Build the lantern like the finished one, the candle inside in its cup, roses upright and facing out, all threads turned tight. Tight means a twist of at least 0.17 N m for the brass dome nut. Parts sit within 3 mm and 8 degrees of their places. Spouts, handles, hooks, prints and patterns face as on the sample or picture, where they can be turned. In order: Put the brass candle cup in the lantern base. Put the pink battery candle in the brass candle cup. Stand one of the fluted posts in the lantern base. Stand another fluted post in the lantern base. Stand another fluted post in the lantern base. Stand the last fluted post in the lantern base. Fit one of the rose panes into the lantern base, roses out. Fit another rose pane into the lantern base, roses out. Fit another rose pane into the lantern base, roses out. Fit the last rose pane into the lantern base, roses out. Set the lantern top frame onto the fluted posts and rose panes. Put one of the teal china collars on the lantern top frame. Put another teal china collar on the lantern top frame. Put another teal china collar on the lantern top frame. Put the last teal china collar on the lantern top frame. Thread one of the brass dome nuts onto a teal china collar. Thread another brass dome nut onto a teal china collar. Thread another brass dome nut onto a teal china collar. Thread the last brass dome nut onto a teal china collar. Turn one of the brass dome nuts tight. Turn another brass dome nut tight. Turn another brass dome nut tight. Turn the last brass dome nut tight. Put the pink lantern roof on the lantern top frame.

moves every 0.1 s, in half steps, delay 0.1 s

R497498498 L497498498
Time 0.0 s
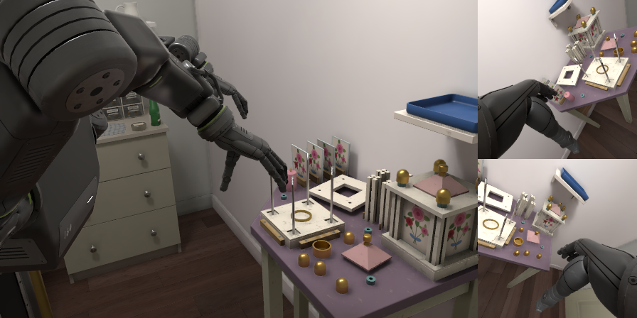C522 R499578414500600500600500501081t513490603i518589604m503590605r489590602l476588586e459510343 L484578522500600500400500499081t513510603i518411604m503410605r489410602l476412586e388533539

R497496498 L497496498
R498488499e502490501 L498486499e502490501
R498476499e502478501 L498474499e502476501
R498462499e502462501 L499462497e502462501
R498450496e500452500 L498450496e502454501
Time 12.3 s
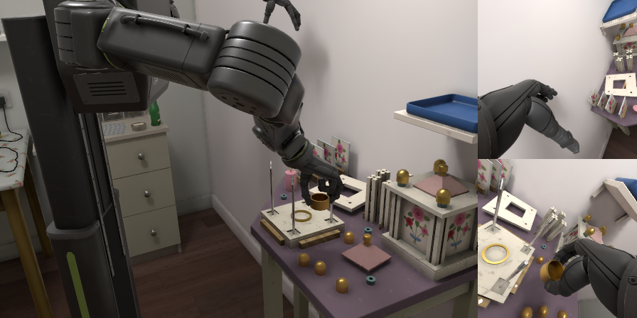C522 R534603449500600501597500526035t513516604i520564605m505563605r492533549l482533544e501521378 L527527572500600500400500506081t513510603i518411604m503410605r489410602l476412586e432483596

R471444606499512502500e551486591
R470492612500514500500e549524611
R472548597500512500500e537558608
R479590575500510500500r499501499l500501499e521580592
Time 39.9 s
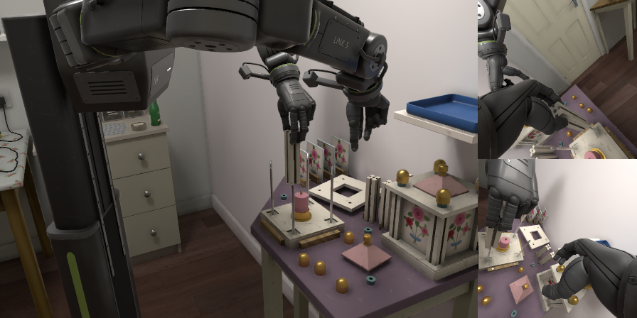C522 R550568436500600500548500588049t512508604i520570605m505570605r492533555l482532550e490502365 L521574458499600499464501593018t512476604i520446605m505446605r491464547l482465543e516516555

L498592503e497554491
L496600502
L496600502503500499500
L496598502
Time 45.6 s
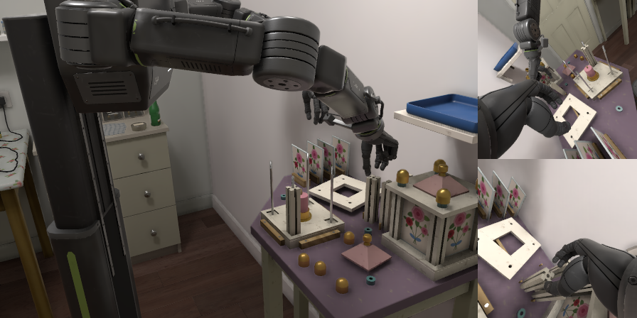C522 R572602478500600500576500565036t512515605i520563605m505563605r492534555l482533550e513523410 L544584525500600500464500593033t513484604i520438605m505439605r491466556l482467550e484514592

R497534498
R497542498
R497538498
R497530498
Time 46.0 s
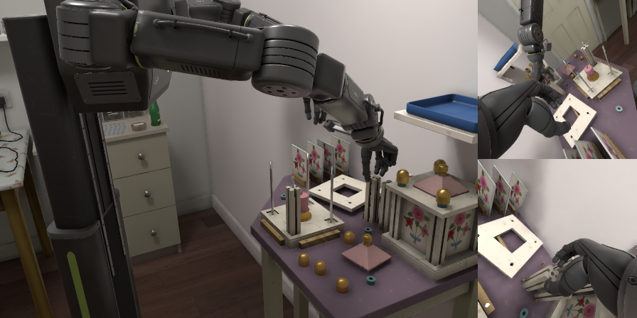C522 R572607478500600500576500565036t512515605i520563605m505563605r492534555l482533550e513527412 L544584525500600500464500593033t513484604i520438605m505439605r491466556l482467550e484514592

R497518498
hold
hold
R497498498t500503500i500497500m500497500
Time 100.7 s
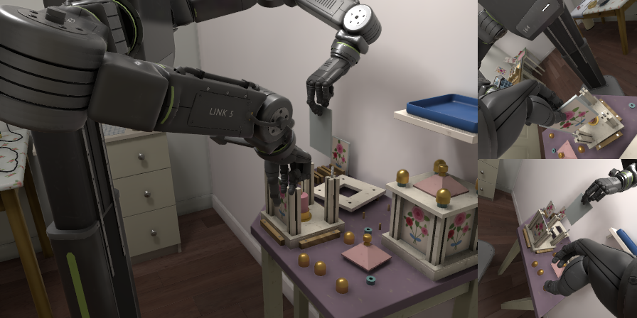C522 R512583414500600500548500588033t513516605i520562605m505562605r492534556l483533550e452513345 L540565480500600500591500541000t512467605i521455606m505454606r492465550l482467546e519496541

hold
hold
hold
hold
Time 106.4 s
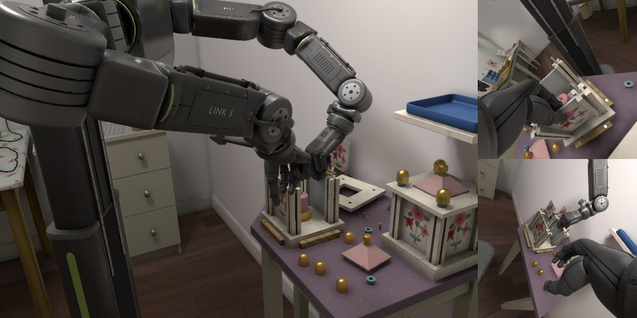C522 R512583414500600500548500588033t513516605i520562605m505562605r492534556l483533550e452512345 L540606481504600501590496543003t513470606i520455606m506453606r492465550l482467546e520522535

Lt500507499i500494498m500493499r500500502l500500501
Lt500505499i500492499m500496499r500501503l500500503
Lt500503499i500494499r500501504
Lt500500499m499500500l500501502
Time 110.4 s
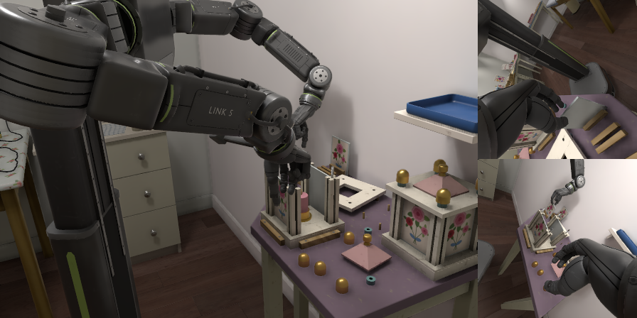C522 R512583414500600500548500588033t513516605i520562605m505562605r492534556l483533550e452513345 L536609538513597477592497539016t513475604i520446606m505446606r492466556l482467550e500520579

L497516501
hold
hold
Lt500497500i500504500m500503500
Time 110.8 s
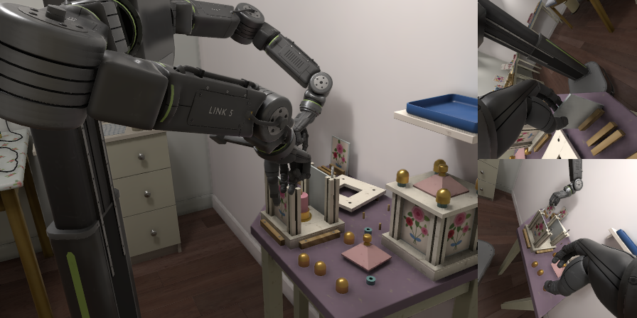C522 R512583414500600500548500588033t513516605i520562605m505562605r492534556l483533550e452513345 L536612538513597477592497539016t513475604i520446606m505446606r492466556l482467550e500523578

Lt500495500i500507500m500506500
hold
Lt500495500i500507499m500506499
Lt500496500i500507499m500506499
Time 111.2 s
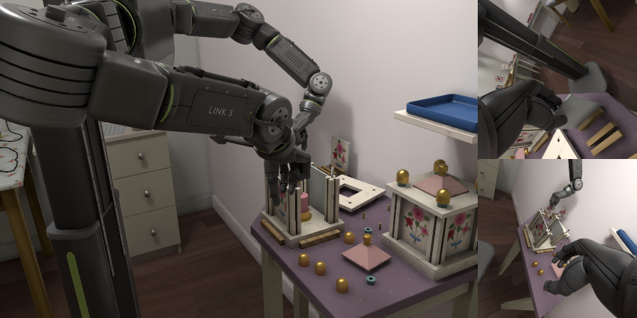C522 R512583414500600500548500588033t513516605i520562605m505562605r492534556l483533550e452513345 L536613538513597478592497539007t513471604i520452606m505451606r492466556l482467550e500523578

Lt500496500m500505500
Lt500499499i500501499m500502500
Lt500494498i499502499m500500499r500500499
L498498499t500493498r500500498l500500498
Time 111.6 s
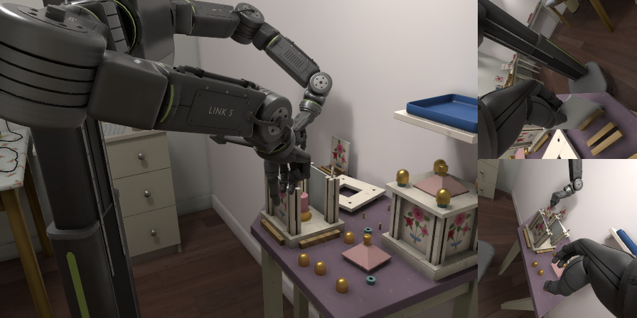C522 R512583414500600500548500588033t513516605i520562605m505562605r492534556l483533550e452513345 L536612538513597478592497539001t513470605i520456606m505456606r492466556l482467550e500523578

L498486499i499503499m500501499r500500497
L498468496500498500500i499504499m500502499
L498442484500490500500m500503499r500500498l501500498
L496420466500478500500r500499498
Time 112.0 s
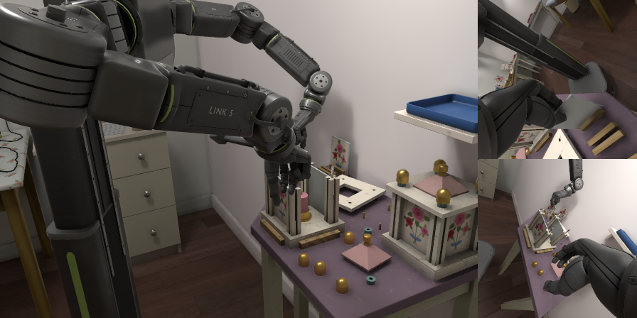C522 R512583414500600500548500588033t513516605i520562605m505562605r492534556l483533550e452513345 L536611537513597478592497539001t513468605i520455606m505454605r492466553l482467548e500522579

L495410446500466500500
L494408432500458500500
L494412425499454502500
L494414422497454501500
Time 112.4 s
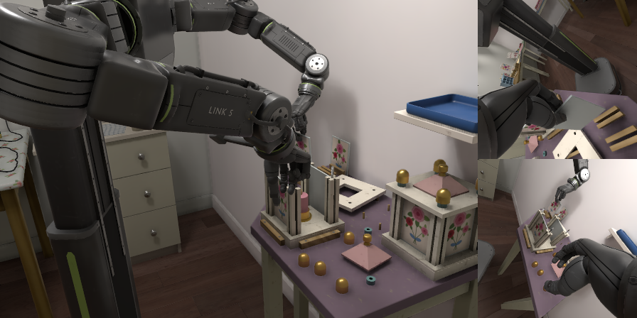C522 R512583414500600500548500588033t513516605i520562605m505562605r492534556l483533550e452513345 L536597530517597481584496554001t512469605i520456606m505455605r492466551l483467546e496516583

L494414422497452501500e491460506
L494416422497452501500e497456501
L494418422497452501500
L492422421497452501500
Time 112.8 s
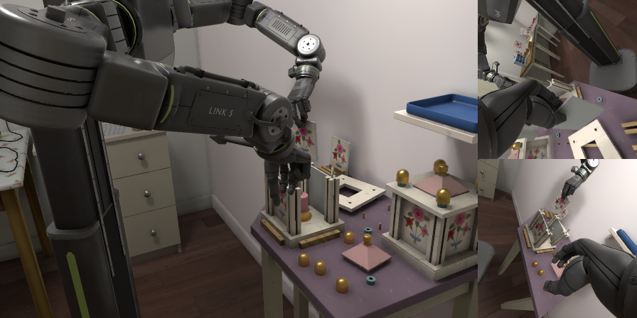C522 R512583414500600500548500588033t513516605i520562605m505562605r492534556l483533550e452513345 L535583517522597486566496575001t512469605i520456606m505455605r492466551l483467546e494509585

L493428419497452501500
L493432419496452502500
L494438422496452502500
L494444422497452501500e521450468
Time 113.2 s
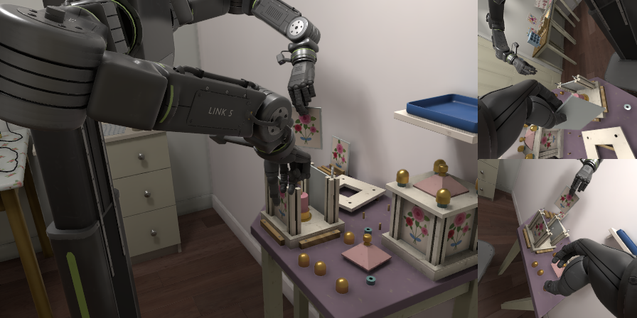C522 R512583414500600500548500588033t513516605i520562605m505562605r492534556l483533550e452513345 L535571504525597492543497590001t512469605i520456606m505455605r492466551l483467546e495501583

L494450422497452501500t502494498r499499499l500499499e525454462
L494454422497452501500e528450454
L493458419496452499500e531452446
L493462419496452499500e533452438
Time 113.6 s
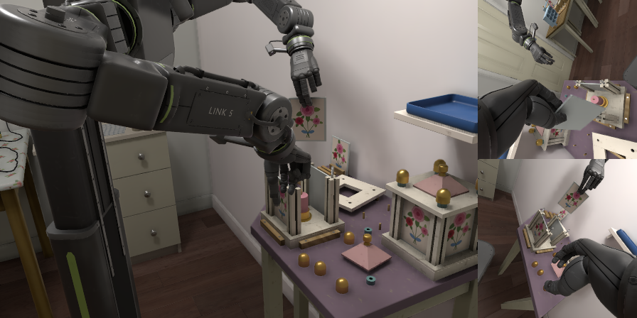C522 R512583414500600500548500588033t513516605i520562605m505562605r492534556l483533550e452513345 L534562491526597498517497599001t513469605i520456606m505455605r491465550l482466546e499493577

L493464419497450501500e535458432
L494466422497450501500e534462427
L495468420497450501500
L496474423497452498500
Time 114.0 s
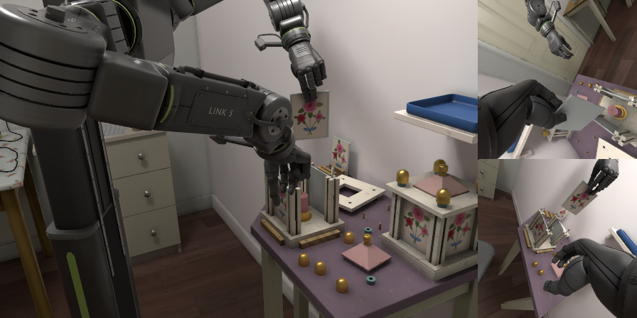C522 R512583414500600500548500588033t513516605i520562605m505562605r492534556l483533550e452513345 L534556478525597505489498599001t513469604i520456606m505455605r491465550l482466546e505485566

L496504430497456498500
L497540443497462498500
L498566463
L498574482
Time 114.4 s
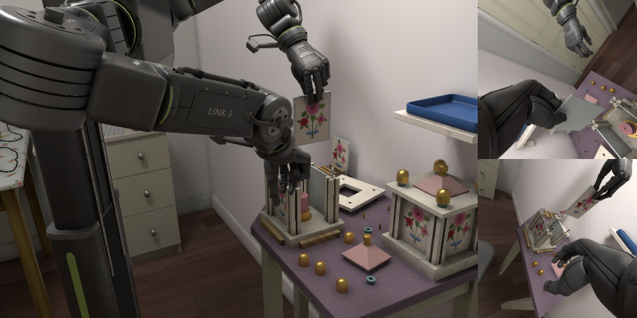C522 R512583414500600500548500588033t513516605i520562605m505562605r492534556l483533550e452513345 L533556466524597510464499593001t513469604i520456606m505455605r491465550l482466546e511485553

L498560496
L496540502498498499500
L495522504
hold
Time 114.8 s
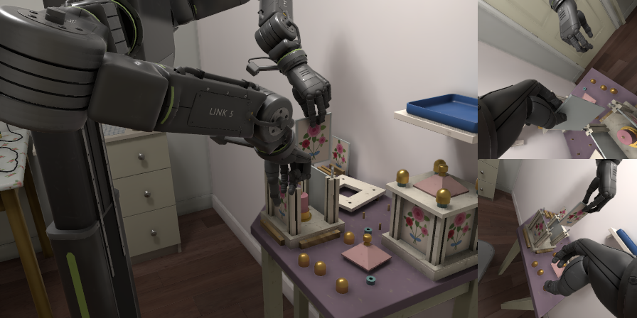C522 R512583414500600500548500588033t513516605i520562605m505562605r492534556l483533550e452513345 L534567463524597511460500591001t513469604i520456606m505455605r491465550l482466546e516493549

hold
hold
Lt500495499
hold
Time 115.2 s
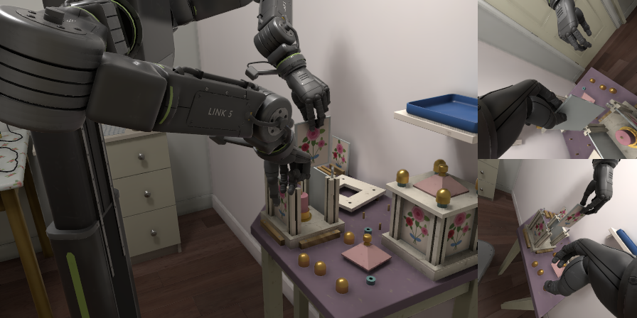C522 R512583414500600500548500588033t513516605i520562605m505562605r492534556l483533550e452513345 L533568463524597511459500591001t513469604i520456606m505455605r491465550l482466546e516495549

hold
hold
L498498503
hold
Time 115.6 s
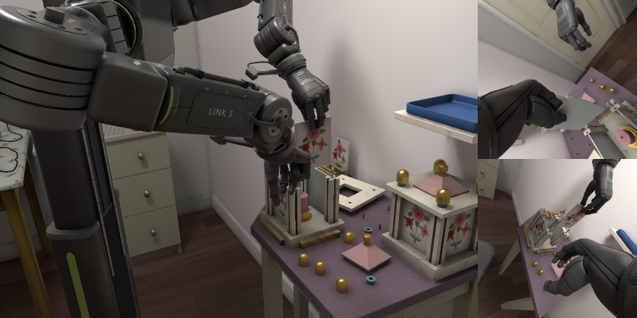C522 R512583414500600500548500588033t513516605i520562605m505562605r492534556l483533550e452513345 L533568463524597511459500591001t513469605i520456606m505455605r491465550l482466546e516495549

hold
L498500503497498501500
L498504503496496502500e501502503
L499510502494494501500
L501518503494494501500
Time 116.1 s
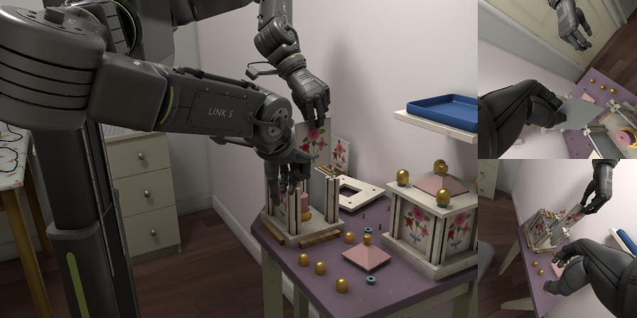C522 R512583414500600500548500588033t513516605i520562605m505562605r492534556l483533550e452513345 L533568463523597510459501591001t513469605i520456606m505455605r491465550l482466546e516495549

L501524503
L498530503497496501500
L498530503
L496526502
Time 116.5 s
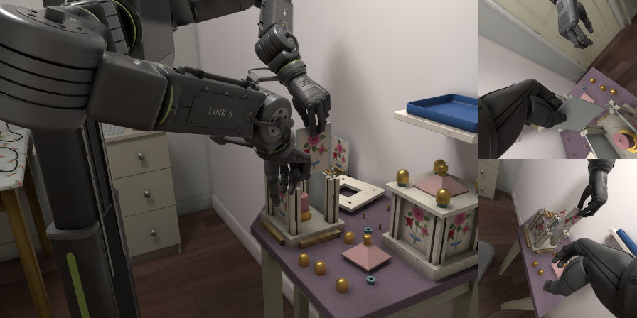C522 R512583414500600500548500588033t513516605i520562605m505562605r492534556l483533550e452513345 L534572463522597508456502590001t513469605i520456606m505455605r491465550l482466546e517499550

L497518501
hold
hold
hold
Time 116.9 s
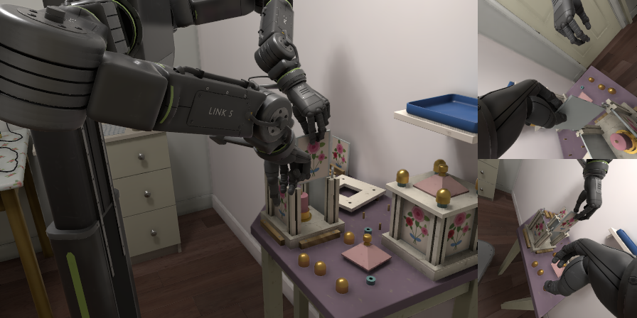C522 R512583414500600500548500588033t513516605i520562605m505562605r492534556l483533550e452513345 L533576463522597508455503589001t513469605i520456606m505455605r491465550l482466546e517502549

L498498503
hold
hold
L499502502499502502500
L499504502
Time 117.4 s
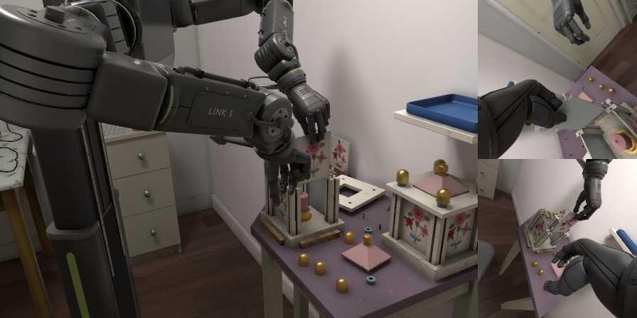C522 R512583414500600500548500588033t513516605i520562605m505562605r492534556l483533550e452513345 L533576463522597508455503589001t513469605i520456606m505455605r491465550l482466546e517502549

L499508502
L498510503
L498510503
hold
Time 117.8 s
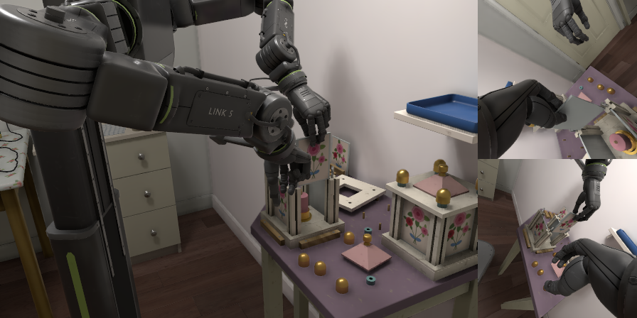C522 R512583414500600500548500588033t513516605i520562605m505562605r492534556l483533550e452513345 L534577463522597508456503590001t513469605i520456606m505455605r491465550l482466546e517503550

Lt501494498i500503499
hold
hold
L498514503
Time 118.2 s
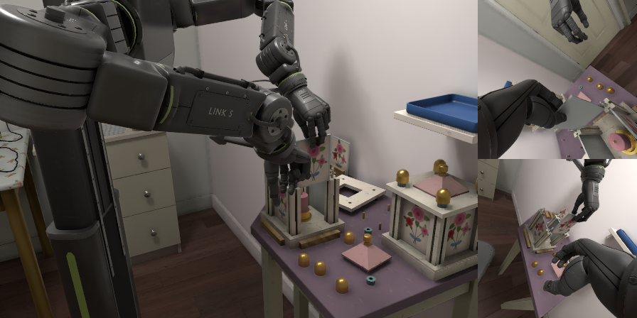C522 R512583414500600500548500588033t513516605i520562605m505562605r492534556l483533550e452513345 L534578463522597508456503590001t513469605i520456606m505455605r491465550l482466546e517504550

L498530503
L498558503e505544492
Re504498501 L499578502e506560487
L497594501e504572486
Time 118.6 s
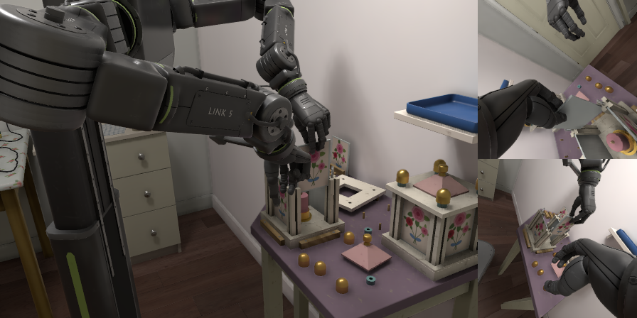C522 R512583414500600500548500588033t513516605i520562605m505562605r492534556l483533550e452513345 L534583463521597508456503590001t513469605i520456606m505455605r491465550l482466546e518507549

L497598501e500578488
L496588502e498570489
L496572502e497556491
L496550502
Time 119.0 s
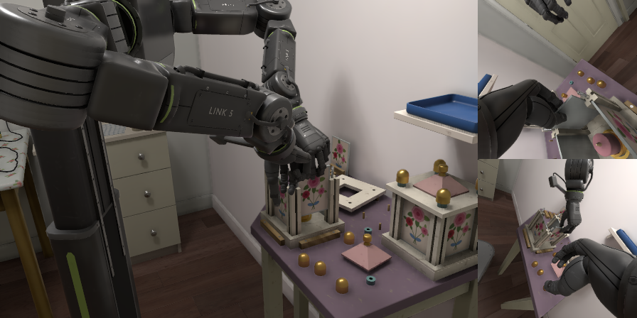C522 R512583414500600500548500588033t513516605i520562605m505562605r492534556l483533550e452513345 L534598463521597508456502590001t513469605i520456606m505455605r491465550l482466546e518519547

L496532502
hold
hold
L499500502
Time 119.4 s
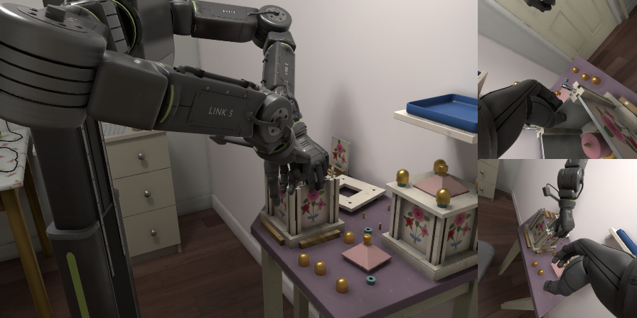C522 R512583414500600500548500588033t513516605i520562605m505562605r492534556l483533550e452513345 L533606463522597508456503590001t513469605i520456606m505455605r491465550l482466546e518525546

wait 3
Lt501497499i499501499m500501499
Lt499500500i500501500m500501500
Lt500501500i500499500m500499500
Lt500502500i500498500m500498500
Lt500502500i500497500m500497500
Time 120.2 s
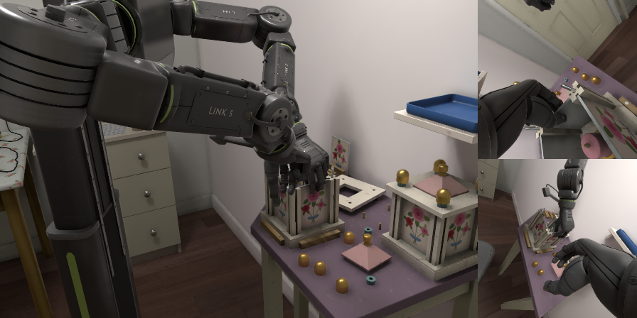C522 R512583414500600500548500588033t513516605i520562605m505562605r492534556l483533550e452513345 L534606463522597508456503590002t513470605i520455606m505455605r491465550l482466546e518525546

Lt500503500i500497500m500497500
Lt500504500i500493500m500495500r500500502l500500501
Lt500503500l500501502
Lm500497500l500501503
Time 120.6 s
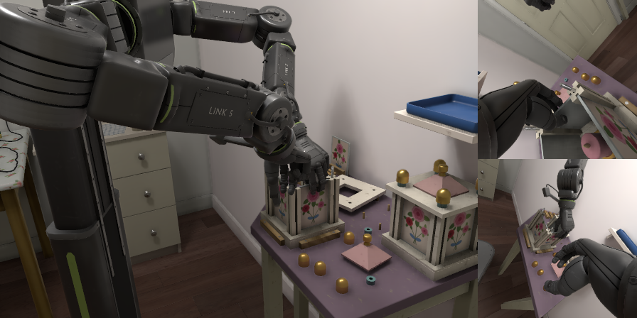C522 R512583414500600500548500588033t513516605i520562605m505562605r492534556l483533550e452513345 L534606463522597508456503590009t513473605i520451606m505451605r491465551l482466546e518525546

Lr500500502
L498492503l501501502
L498476503r500500502l500500501
L501452513498494499500m500499500l500500501
